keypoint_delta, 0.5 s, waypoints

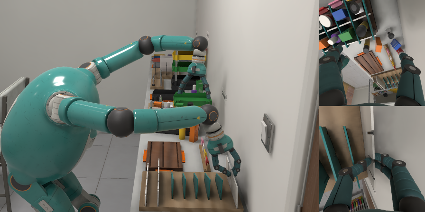R 268 679 1251, 40 92 0, 92 -40 -1, 2, tips 0 -9 146, 12 10 147, -12 10 147. L 176 555 1783, -8 98 -15, 86 -1 -52, 126, tips 0 75 145, 12 -74 147, -12 -74 147. Base. Camera 754, 1 33 94, 100 -2 0

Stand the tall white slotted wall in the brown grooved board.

R508490501500499499492503499t500522486i500479490m500480490 L500500500 B500500500
